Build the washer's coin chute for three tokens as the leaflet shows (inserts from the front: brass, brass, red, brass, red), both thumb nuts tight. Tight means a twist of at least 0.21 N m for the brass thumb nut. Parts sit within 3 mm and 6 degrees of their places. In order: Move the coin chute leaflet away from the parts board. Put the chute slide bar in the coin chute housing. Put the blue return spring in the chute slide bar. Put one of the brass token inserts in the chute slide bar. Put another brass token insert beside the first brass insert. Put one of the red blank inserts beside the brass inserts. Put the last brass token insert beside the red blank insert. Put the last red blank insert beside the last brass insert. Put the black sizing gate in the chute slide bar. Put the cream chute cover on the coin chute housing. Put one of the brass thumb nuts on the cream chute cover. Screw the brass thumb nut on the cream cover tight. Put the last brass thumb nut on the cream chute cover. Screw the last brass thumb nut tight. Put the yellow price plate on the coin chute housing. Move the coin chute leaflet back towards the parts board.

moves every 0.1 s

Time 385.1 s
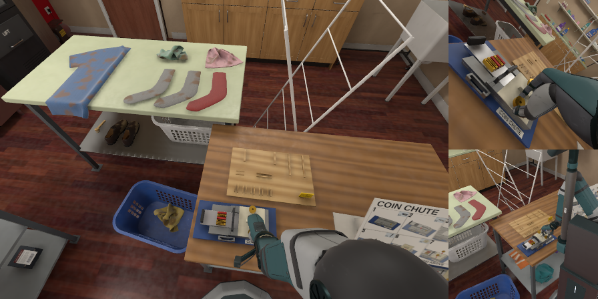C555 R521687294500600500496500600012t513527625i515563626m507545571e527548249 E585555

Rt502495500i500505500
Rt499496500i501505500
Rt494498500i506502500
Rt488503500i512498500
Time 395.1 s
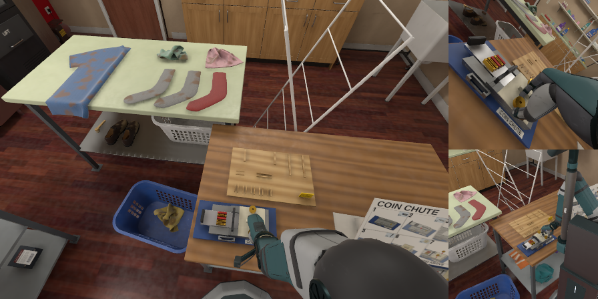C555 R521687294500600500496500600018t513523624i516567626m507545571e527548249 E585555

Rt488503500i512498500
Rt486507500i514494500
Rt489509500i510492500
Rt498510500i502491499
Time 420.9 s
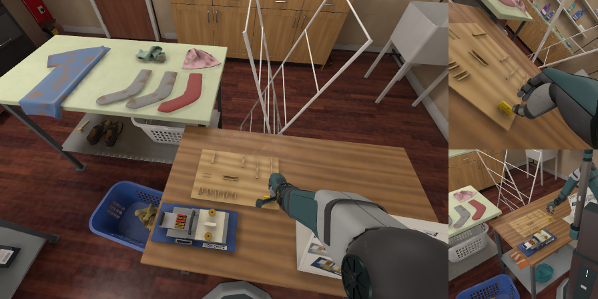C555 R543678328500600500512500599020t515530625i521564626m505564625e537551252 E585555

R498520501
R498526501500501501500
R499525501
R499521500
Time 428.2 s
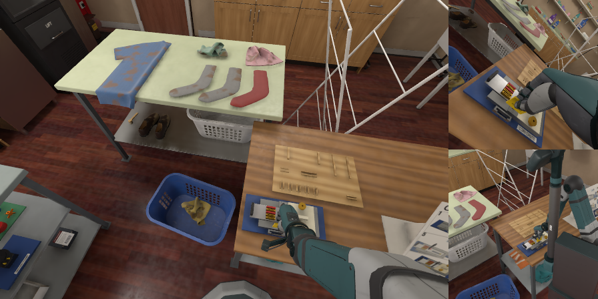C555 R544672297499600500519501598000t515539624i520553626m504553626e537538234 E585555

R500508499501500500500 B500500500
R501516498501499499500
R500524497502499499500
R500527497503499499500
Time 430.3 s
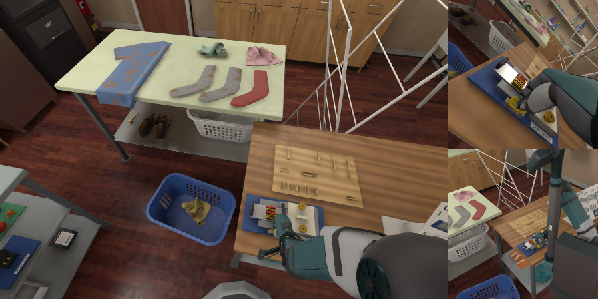C555 R544689296501600504517496598000t515539624i520553626m504553626e540550251 E585555

R500505500
R500504500
R500502500
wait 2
Rt501508497i500494498m500497498
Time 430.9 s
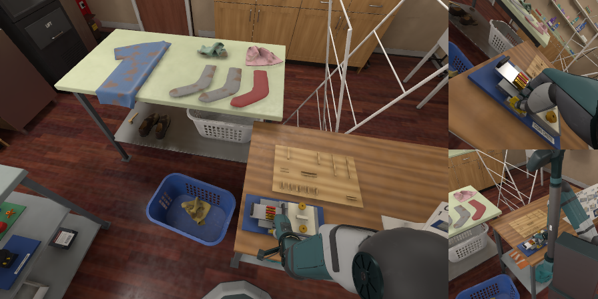C555 R544691296501600504517496598000t515539624i520553626m504553626e540552252 E585555

Rt500501500i500499500m500499500
Rt500498500i500502500m500502500
Rt500496500i500505500m500504500
Rt500494499i500511500m500509500
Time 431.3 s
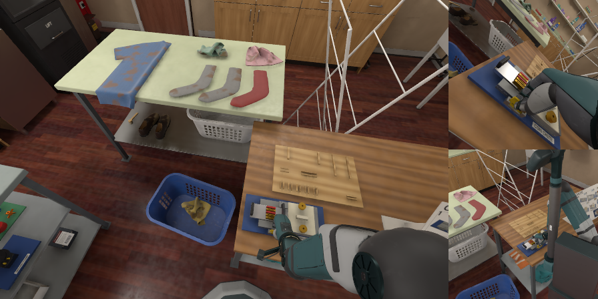C555 R544691296501600504517496598004t515536625i520555626m504555626e540552252 E585555

Rt500494500i500507500m500507500
Rt500498500i500503499m500505500
hold
Ri501499500m500502500
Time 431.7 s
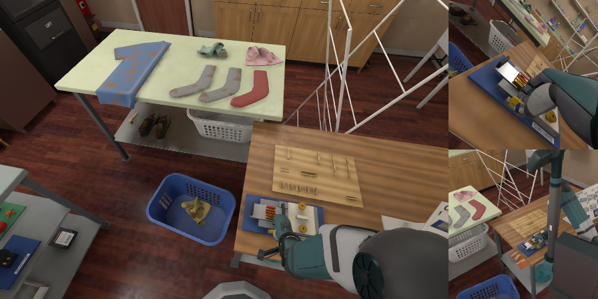C555 R544690296501600504517496598014t515532624i520561625m504561625e540552252 E585555

hold
hold
hold
R500496500
R500489500
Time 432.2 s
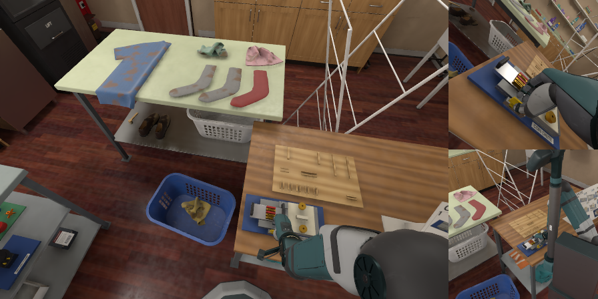C555 R544690296501600504517496598014t515533624i521561626m504562625e540551251 E585555

R500478499m500499501
R500468499m500499500
R500459499t500490500i500510500m500508500
R500452500
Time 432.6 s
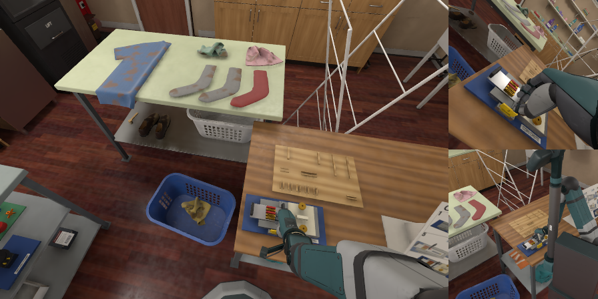C555 R544675296501600504517496598022t515528625i521566626m504566625e538542240 E585555

R500453500t501490500i500510500m500509500
R500461500t501483500i500516500m500515500
R500475500m500515500
R500489501m500511500
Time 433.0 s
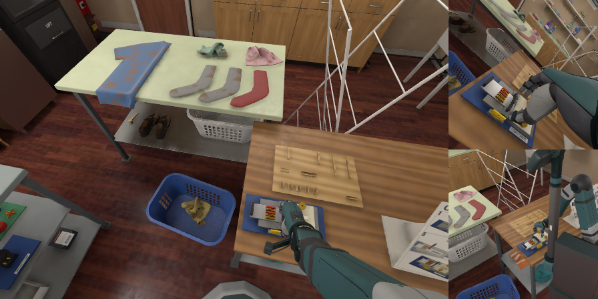C555 R544661296501600504517496598056t515512625i521582626m504582625e535533223 E585555

R500498500
R500500500
hold
R495495502500498500500
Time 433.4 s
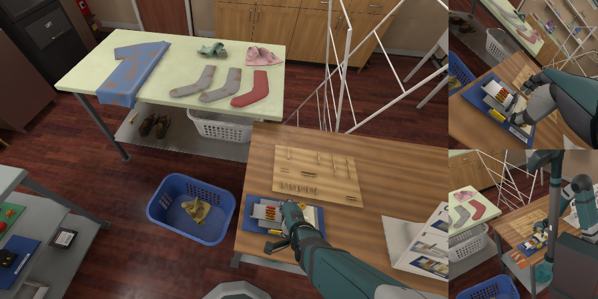C555 R544661296501600504517496598060t516509625i521584626m504584625e535533222 E585555

R486486506499496500500
R475476510499493500500
R467468513499491500500
R462465516499490500500
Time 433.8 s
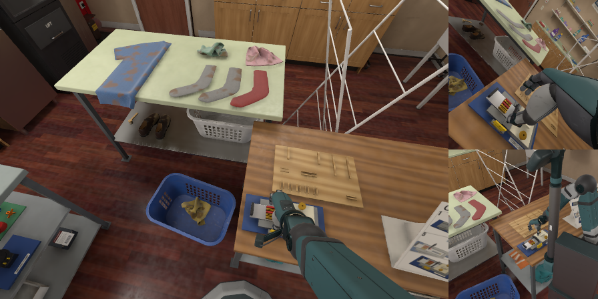C555 R533650300501600502506498600060t516509625i521584626m504584625e532530215 E585555

R460463517499490501500
R459463516499490501500
R458463515499490501500
R458463516499490500500
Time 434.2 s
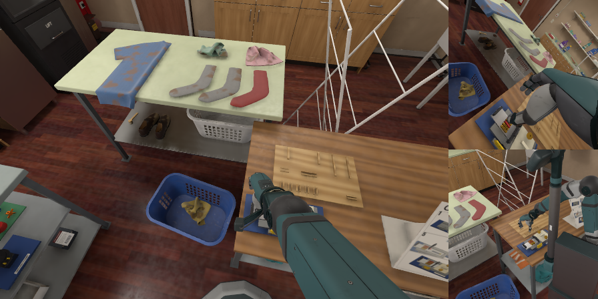C555 R517635307500600501492499600060t516509625i521584626m504584625e529529209 E585555

R458463516499491500500
R463467514499492501500
R470473511500494501500
R479483507500496501500
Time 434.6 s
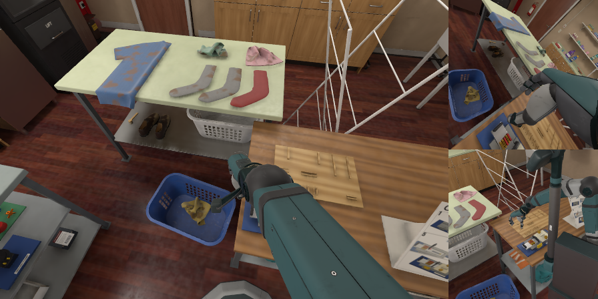C555 R504622312500600500482500598060t516509625i521584626m504584625e527529208 E585555

R489492503
hold
hold
hold
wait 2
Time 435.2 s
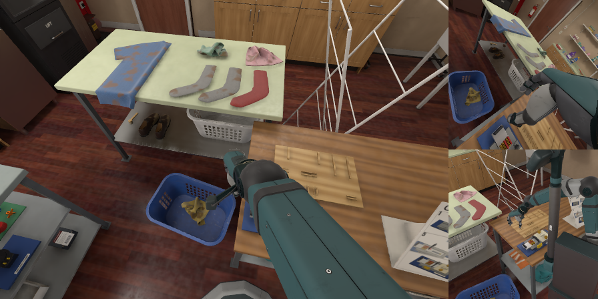C555 R502621313500600500481500598060t516509625i521584626m504584625e527529208 E585555

B504500499
B510500496
B517500493
B524500490
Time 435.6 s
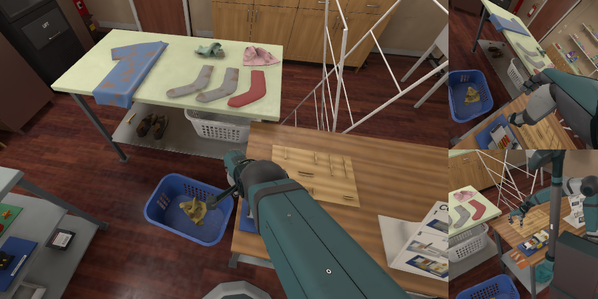C555 R503621313500600500481500598060t516509625i521584626m504584625e528529208 E585555

B532500488
B539499485
B545499482
B551499481
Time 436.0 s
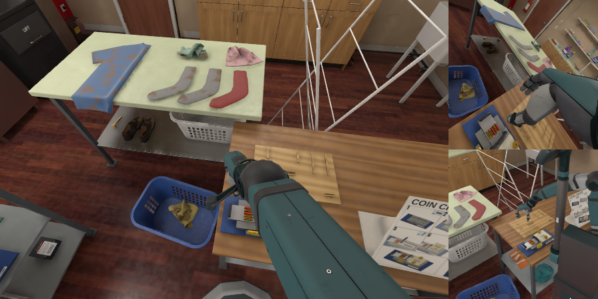C555 R503621313500600500481500598060t516509625i521584626m504584625e527529208 E585555

B557499480
R501500500500500500500 B561499477
B565498475
B569498473
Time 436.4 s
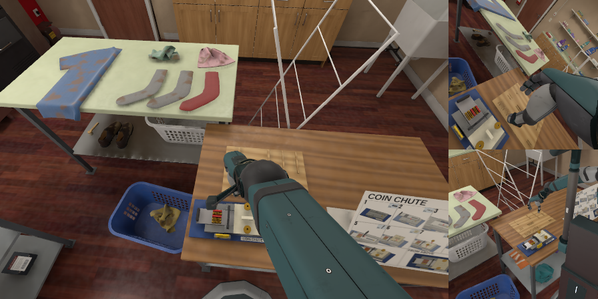C555 R503621313500600500481500598060t516509625i521584626m504584625e527529208 E585555

B571498474
B573498474
B575498472
B576498472
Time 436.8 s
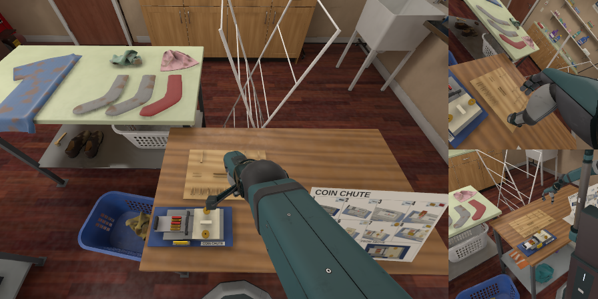C555 R503621313500600500481500598060t516509625i521584626m504584625e527529208 E585555

B575498472
B574498472
B573498473
B570498474
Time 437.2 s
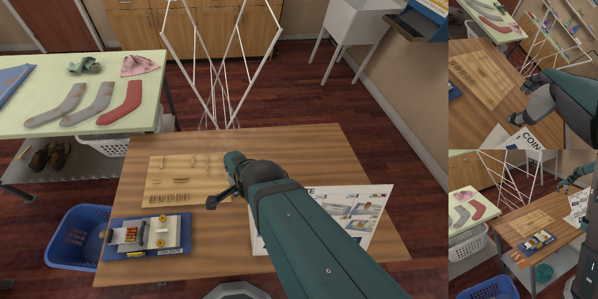C555 R502621313500600500481500598060t516509625i521584626m504584625e527529208 E585555

B568498475
B564498477
B559499479
B554499481
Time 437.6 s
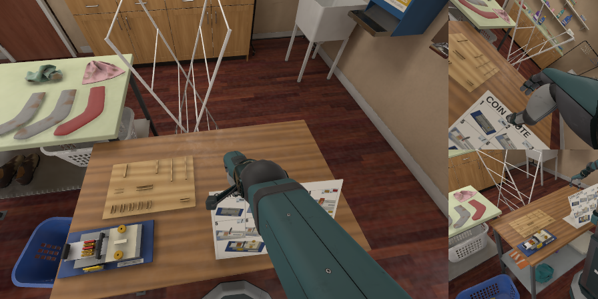C555 R502621313500600500481500598060t516509625i521584626m504584625e526529208 E585555

B549499481
B542499483
B536499487
R498500499 B529499490
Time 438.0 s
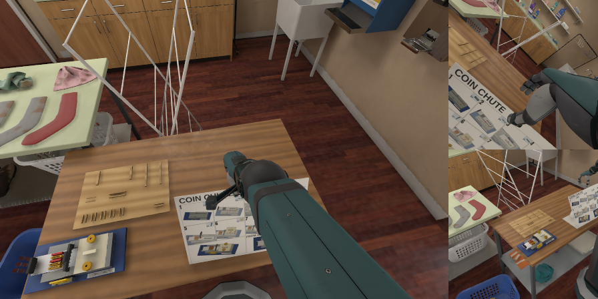C555 R502621313500600500481500598060t516509625i521584626m504584625e526529208 E585555

B522500493
B514500496
B507500497
hold
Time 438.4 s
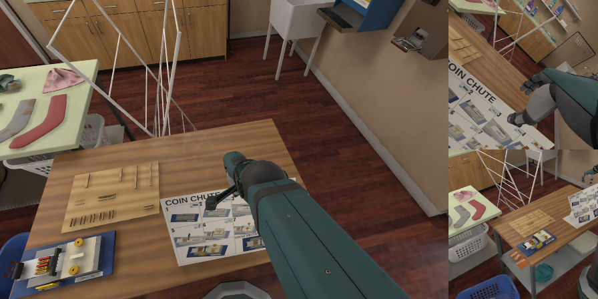C555 R502621313500600500481500598060t516509625i521584626m504584625e527529208 E585555

hold
hold
hold
R499510498t500502500m500499500 B500500500
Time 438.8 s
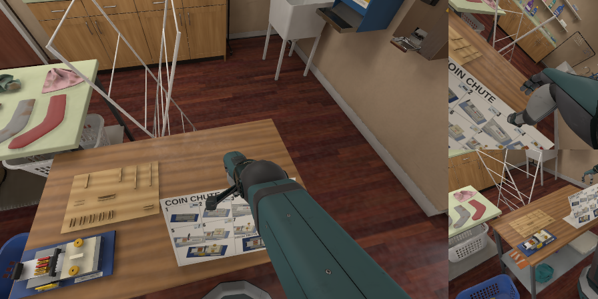C555 R502621313500600500481500598060t516509625i521584626m504584625e527529208 E585555

R498521497500501501500t500506500i500498500m500498500
R497529497t500505500i500496500m500495500
R498532497500501501500
R498529498500501501500t500504500i500497500m500498500
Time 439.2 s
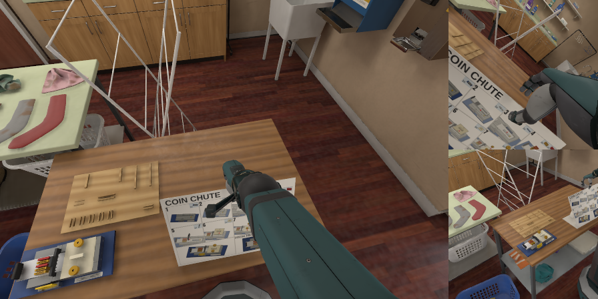C555 R501632312499600500482500598052t516514625i521581626m504580625e526530212 E585555

R499525499t499499500i500500499
R500522499t499500500i500499500
R500518499
R500511500m500499500
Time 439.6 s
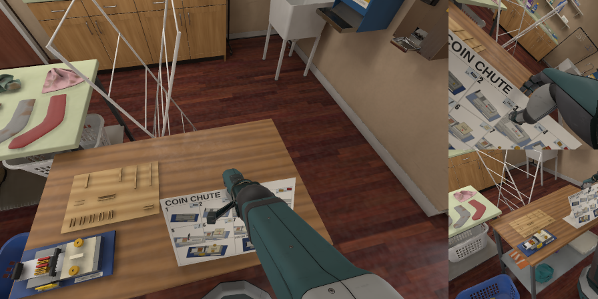C555 R501642311498600500483500598050t515515625i521579626m504580625e525531218 E585555

hold
hold
hold
R500500499t500505500i500495500m500495500
hold
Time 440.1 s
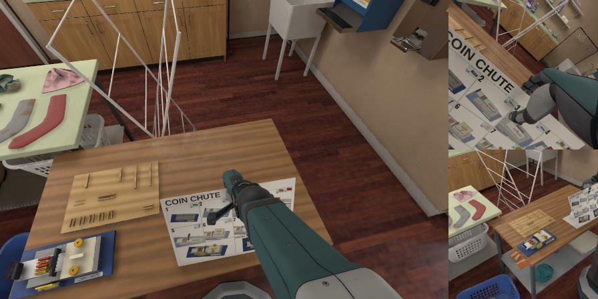C555 R501643311498600500482500598048t515515625i521578626m504578625e524532219 E585555

Ri500494500m500495500
Rt500504500i500494500m500495500
Rt500504500i500494500m500495500
Rt500504500i500494500m500495500
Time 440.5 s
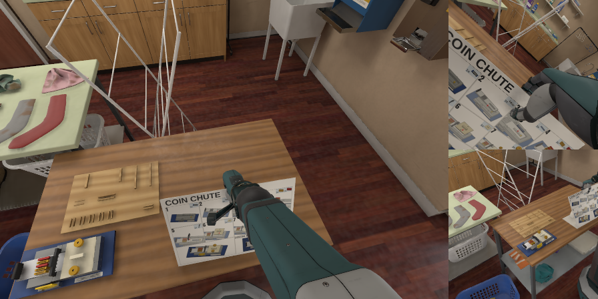C555 R501643311498600500482500598035t515521625i521570626m504571625e524532219 E585555

Rt500505500i500493500m500495500
Rt500505500i500493500m500495500
Rt500505500i500493500m500495500
Rt500505500i500493500m500495500
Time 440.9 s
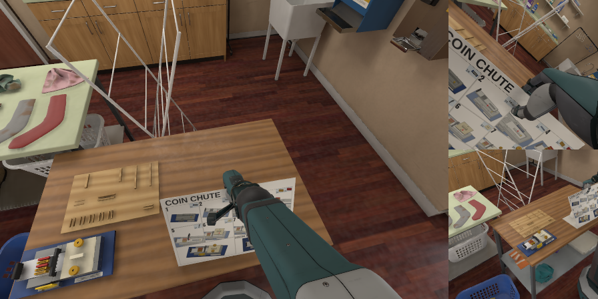C555 R501643311498600500482500598022t515526625i521562626m504565625e524532219 E585555

Rt500505500i500493500m500495500
Rt500505500i500493500m500494500
Rt500506500i500497500m500494500
Rt500506500i500499499m500494500
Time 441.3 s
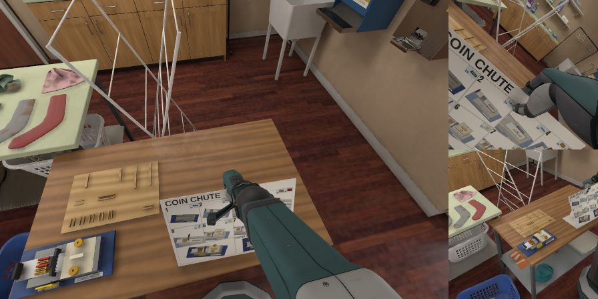C555 R501643311498600500482500598010t515532625i521555626m504558626e524532219 E585555

Rt500506500m500494500
Rt500506499m500494499
Rt500505498i499495499m500498499
Rt501515494i499487495m500496497
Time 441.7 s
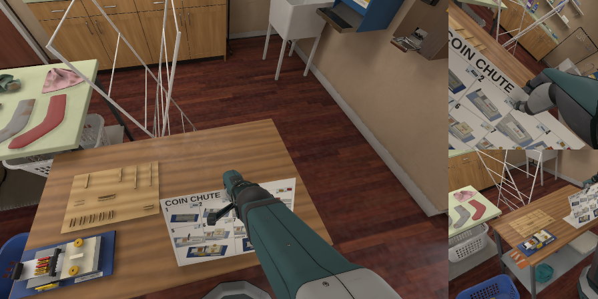C555 R501643311498600500482500598003t515537625i521556626m504553626e524532219 E585555

Rt503525489i498481492m501493495
Rt503528487i498482491m501492495
Ri500483492m501493496
Rt504526488
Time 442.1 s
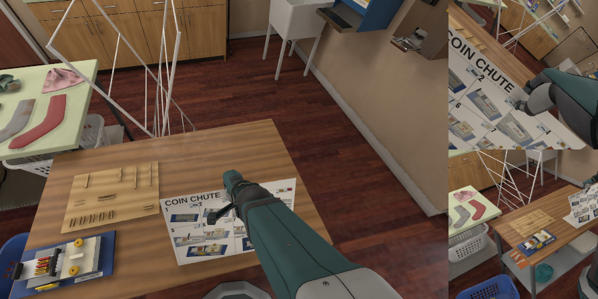C555 R501643311498600499483501598000t516538624i522552624m505552624e524532219 E585555

Ri497484493
hold
hold
hold
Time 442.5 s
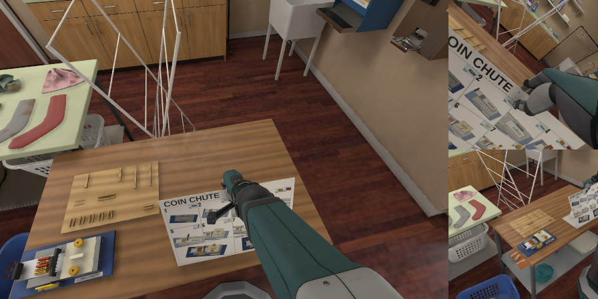C555 R501642311498600498483501599000t519538624i528551624m505552624e524532219 E585555

hold
hold
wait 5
Rt500527488i492484492m500494497
hold
